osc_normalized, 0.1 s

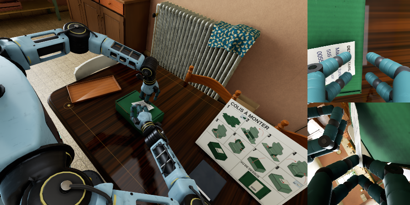R 459 32 125, 30 92 -23, -50 -5 -86, 0, tips 18 -5 130, 19 5 131, -19 4 130, -19 -6 130. L 571 52 115, 17 1 -98, 98 6 17, 22, tips 18 19 131, 19 -19 131, -19 -19 131, -19 19 131. Base. Camera 125 -350 715, 53 44 -72, 73 -67 13

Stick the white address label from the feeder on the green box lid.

[-0.003, 0.002, -0.021, -0.007, 0.078, 0.000, 1.00, 0.000, 0.000, 0.000, 0.000, 0.000, 0.000, 0.000, 0.000, 0.000, 0.000, 0.000, 0.000, -0.005, -0.004, -0.026, 0.000, 0.000, 0.000, 0.61, 0.000, 0.000, 0.000, 0.000, 0.000, 0.000, 0.000, 0.000, 0.000, 0.000, 0.000, 0.000, 0.000, 0.000, 0.000]
